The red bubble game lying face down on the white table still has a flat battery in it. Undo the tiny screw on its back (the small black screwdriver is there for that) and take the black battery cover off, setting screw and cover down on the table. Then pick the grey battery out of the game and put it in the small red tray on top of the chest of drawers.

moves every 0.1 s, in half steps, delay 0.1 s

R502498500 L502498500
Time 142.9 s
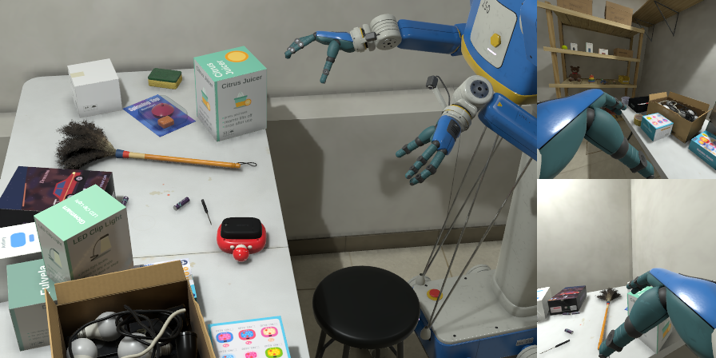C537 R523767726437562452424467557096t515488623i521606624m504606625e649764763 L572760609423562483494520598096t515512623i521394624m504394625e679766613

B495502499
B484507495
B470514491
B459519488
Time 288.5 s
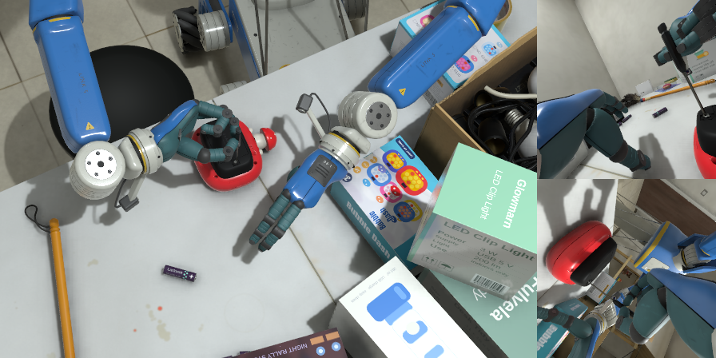C563 R509790412598516492508501600000t517536607i519554608m507545563e444755467 L520810387446576463529558576085t515503624i521403625m504403625e608772483

hold
hold
hold
R501496503
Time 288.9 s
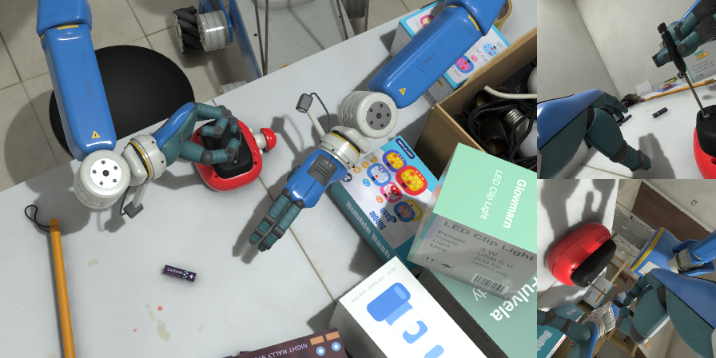C563 R509790413599516496504500600000t517536607i519554608m507545563e446755465 L520810387446576463529558576085t515503624i521403625m504403625e609772483

R501494503
R501492503
R504492502498500499500
R503492503
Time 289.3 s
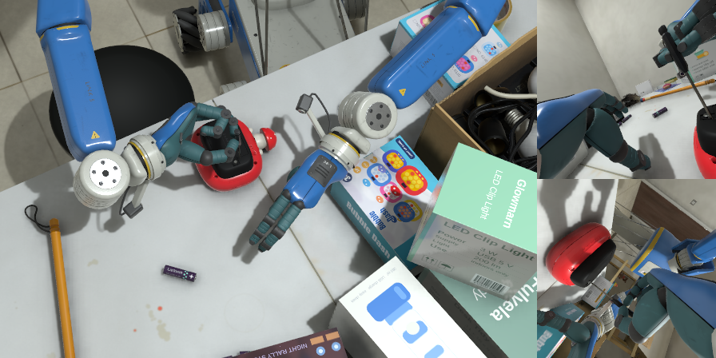C563 R509789413599516496504500600000t519536608i519554608m507545563e446755465 L520810387446576463529558576085t515503624i521403625m504403625e609772483

hold
R501496503
hold
hold
R501490503t500513492i502489493m500500499
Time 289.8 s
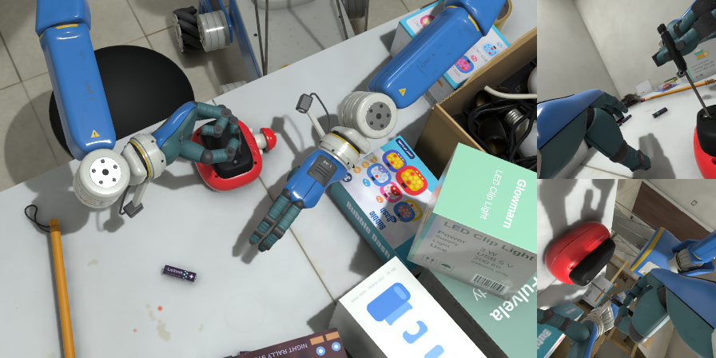C563 R509789413599516496504501600000t520536608i519554608m507545563e446755465 L520810387446576463529558576085t515503624i521403625m504403625e609772483

R501486503t500510494i502491495
R503486503500506500500t500508495i501493495
R502488505500514500500t500507496i500493496
R499492506500532500500t500506497i500494496
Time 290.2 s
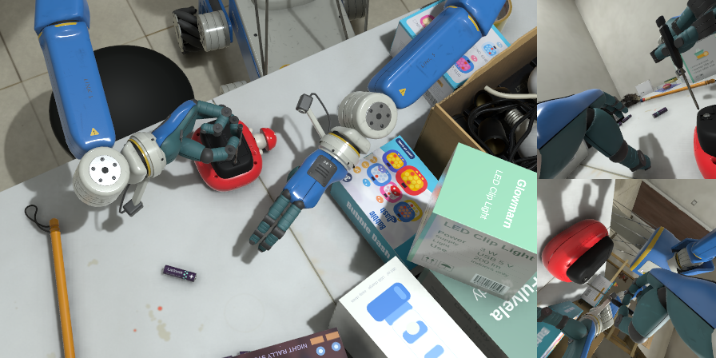C563 R510787413599516495505501600000t519536607i521554608m507545562e445754466 L520810387446576463529558576085t515503624i521403625m504403625e609772483

R499496506500552500500t500505497i501495497e430468567
R500496509498572499500
R502494510498586499500m500500501
R505494509498592499500t500504498i500496497
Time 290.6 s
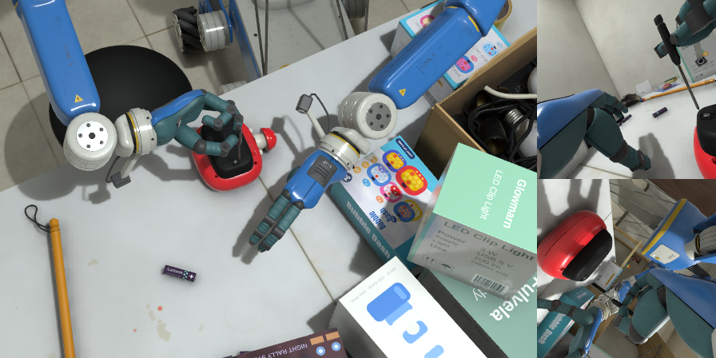C563 R510787412592516463537501593000t519536607i520554608m507545562e432748478 L520810387446576463529558576085t515503624i521403625m504403625e609772483

R507494508498592499500m500499502
R507498508500584500500
R505502509500570500500i501496498
R504502506500558500500m500500501
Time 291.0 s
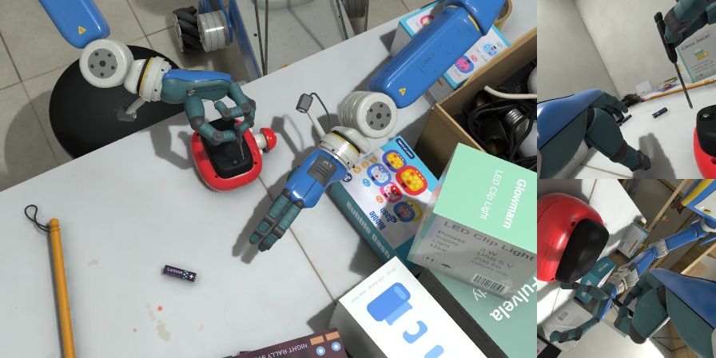C563 R509786411553514417584501554000t519536607i519554608m507544564e422738497 L520810387446576463529558576085t515503624i521403625m504403625e609772483

R504500506500552500500
R504498506499550502500
R504498506499552502500m500500501
R503498503500552500500t499504498e588688568
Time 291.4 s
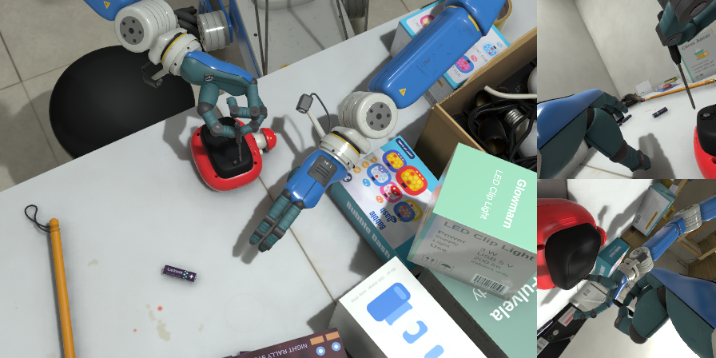C563 R509787411518515403598501518000t519536607i519554608m507544565e421761512 L520810387446576463529558576085t515503624i521403625m504403625e609772483

R505498502500552500500e604658547
R506496501500546500500
R506496501500538500500
R504498502500524500500
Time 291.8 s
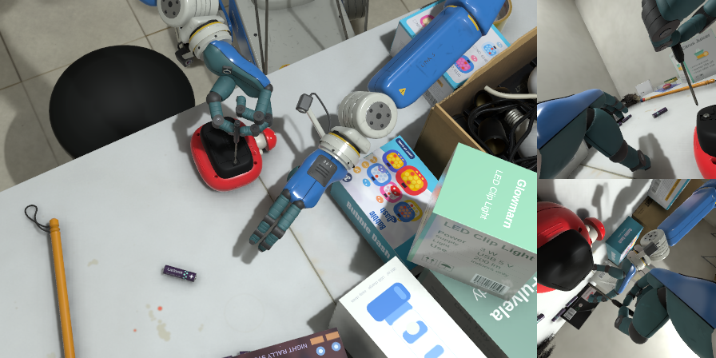C563 R508786411483514402599502484000t519536607i519554608m507544566e440794523 L520810387446576463529558576085t515503624i521403625m504403625e608772483

R503496503498512499500
hold
hold
hold
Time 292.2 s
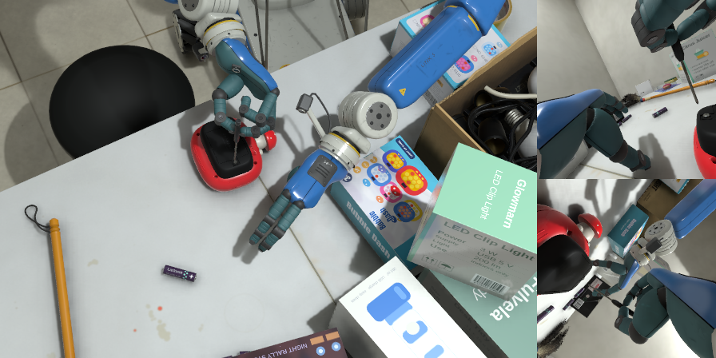C563 R508786411472514405596501472000t518536607i519554608m507544566e449802524 L520810387446576463529558576085t515503624i521403625m504403625e608772483

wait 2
R502502505
R503508508
R505510509
R504506506
